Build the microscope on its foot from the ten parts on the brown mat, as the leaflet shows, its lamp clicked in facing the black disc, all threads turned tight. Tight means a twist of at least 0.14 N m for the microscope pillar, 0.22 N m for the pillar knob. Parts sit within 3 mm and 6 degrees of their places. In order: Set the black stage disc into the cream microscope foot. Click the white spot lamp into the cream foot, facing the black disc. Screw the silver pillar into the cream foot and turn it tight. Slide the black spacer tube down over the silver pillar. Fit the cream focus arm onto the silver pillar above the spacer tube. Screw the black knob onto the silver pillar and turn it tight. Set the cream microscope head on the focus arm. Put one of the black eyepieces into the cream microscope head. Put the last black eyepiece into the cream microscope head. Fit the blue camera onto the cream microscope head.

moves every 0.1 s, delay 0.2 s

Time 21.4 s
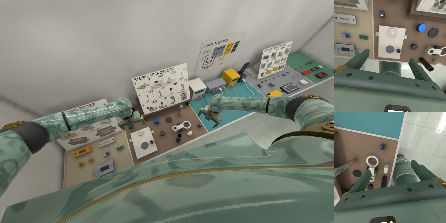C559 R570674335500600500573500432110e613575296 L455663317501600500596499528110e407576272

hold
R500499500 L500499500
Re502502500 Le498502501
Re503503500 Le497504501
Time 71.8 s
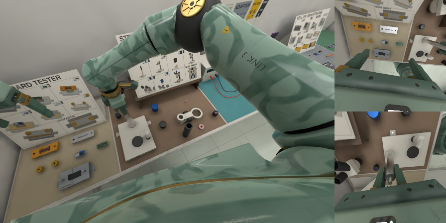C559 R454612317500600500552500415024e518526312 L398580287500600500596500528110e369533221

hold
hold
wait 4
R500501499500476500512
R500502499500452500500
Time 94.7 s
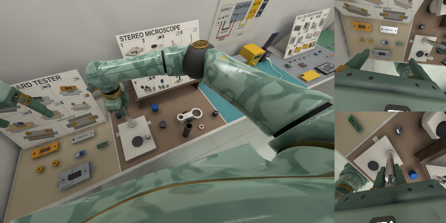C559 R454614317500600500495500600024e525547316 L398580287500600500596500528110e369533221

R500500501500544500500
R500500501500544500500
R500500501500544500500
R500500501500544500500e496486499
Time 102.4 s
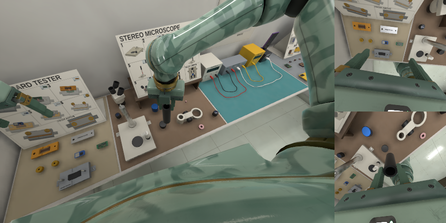C559 R501593311501600500599499489035e569514322 L398580287500600500596500528110e369533221

R456470511e463492494
R455471510
R455472511
R455473511
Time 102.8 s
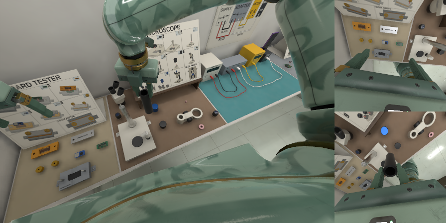C559 R481579315501600500599499489035e553508320 L398580287500600500596500528110e369533221

R455476511
R459482510
R467490508e467511489
R482502505e483516498
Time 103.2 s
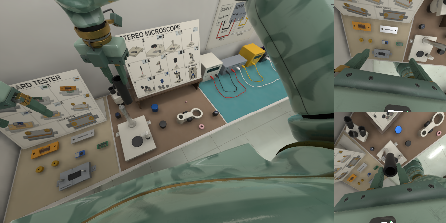C559 R461568320501600499599499490035e534506314 L398580287500600500596500528110e369533221

R495511503e496515504
R501509501
R501504500
R500501500
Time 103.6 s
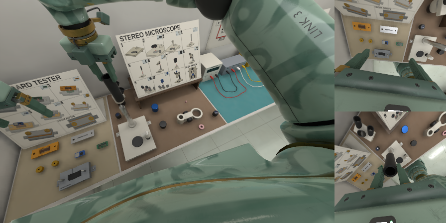C559 R454569322500600500599500490035e525511312 L398580287500600500596500528110e369533221

hold
hold
hold
R501500499
R501500498
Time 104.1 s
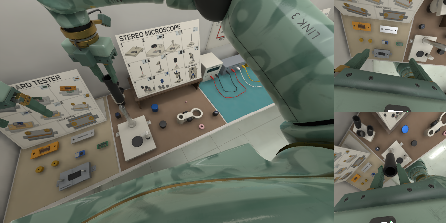C559 R454570322500600500599500489035e525512312 L398580287500600500596500528110e369533221

R500501493
R500502488
R500503488
R500504492
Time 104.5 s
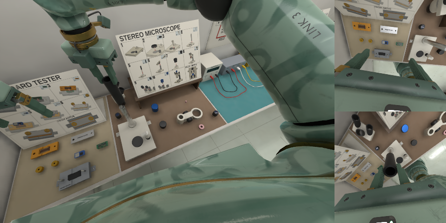C559 R454571320500600500599500489035e526512312 L398580287500600500596500528110e369533221

R500507496
R500508499
R500509500
R501509499
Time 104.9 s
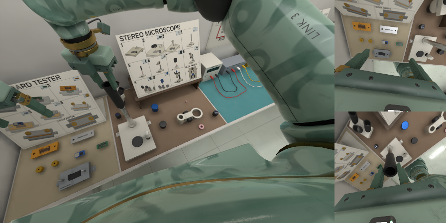C559 R454573317500600500599500489035e526512313 L398580287500600500596500528110e369533221

R501509499
R501509500
hold
R500501500
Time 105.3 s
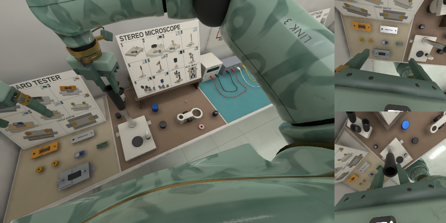C559 R454578317500600500599500489035e526514313 L398580287500600500596500528110e369533221

hold
hold
R500511499
R500524499
R500536499
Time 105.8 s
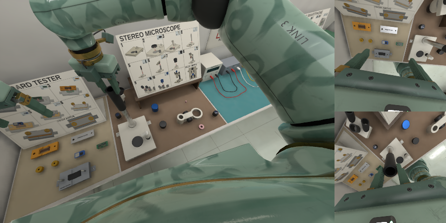C559 R454579317500600500599500489035e525515314 L398580287500600500596500528110e369533221

R501543500
R501546499
R500545499
R500541499
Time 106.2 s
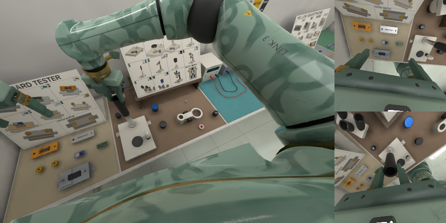C559 R454594317501600500599499490035e524524315 L398580287500600500596500528110e369533221

R501536499
R500527499
R500519499
R501512499
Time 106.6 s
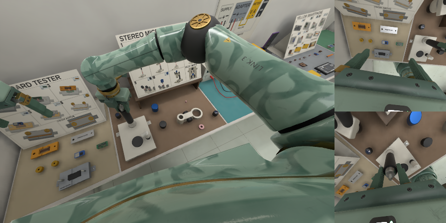C559 R454612317500600500599500490035e523536315 L398580287500600500596500528110e369533221

R501507499
R500503499
hold
hold
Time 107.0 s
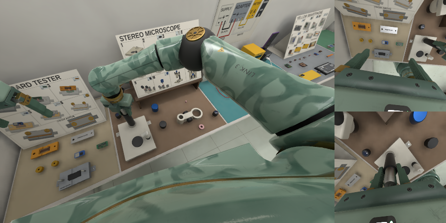C559 R454619317500600500599500490035e522540315 L398580287500600500596500528110e369533221

R500499499500500500512
R500498499
hold
hold
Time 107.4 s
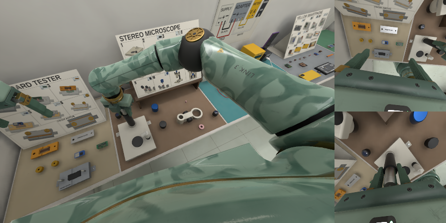C559 R454619317500600500599500490047e522540315 L398580287500600500596500528110e369533221

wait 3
R501483500
R501465500500498500500
R504452500500489500500
R510447501500480500536
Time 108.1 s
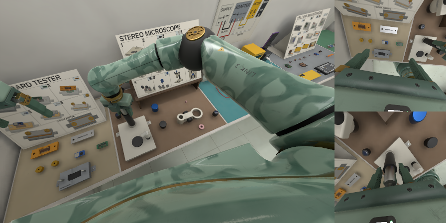C559 R454616317500600500599500489047e522538315 L398580287500600500596500528110e369533221

R521450503500473500500
R533458505500469500500
R546475507499467499500
R555492509499465499500
